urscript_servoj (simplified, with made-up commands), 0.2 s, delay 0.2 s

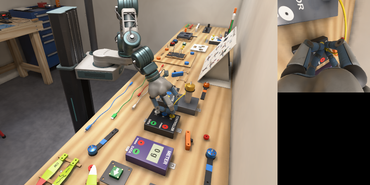R joints 11 65 30 99 -32 28 15, 493 -451 69, 52 -16 -84, 25 -91 33, 8, tips 0 -9 154, 16 0 157, 0 18 157, -10 0 155. Torso joints 576. Base. Camera 428 -1092 570, -10 83 -55, 99 13 1
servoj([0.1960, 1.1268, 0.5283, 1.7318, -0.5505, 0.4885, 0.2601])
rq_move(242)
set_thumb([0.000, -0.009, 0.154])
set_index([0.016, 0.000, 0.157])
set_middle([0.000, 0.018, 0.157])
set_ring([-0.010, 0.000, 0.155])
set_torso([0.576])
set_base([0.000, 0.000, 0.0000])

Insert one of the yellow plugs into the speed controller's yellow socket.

servoj([0.2021, 1.1096, 0.5490, 1.7142, -0.5359, 0.4952, 0.2595])
rq_move(255)
set_thumb([0.000, -0.007, 0.152])
set_index([0.003, 0.000, 0.150])
set_middle([0.000, 0.005, 0.150])
set_ring([-0.002, 0.000, 0.150])
set_base([0.000, 0.000, -0.0005])
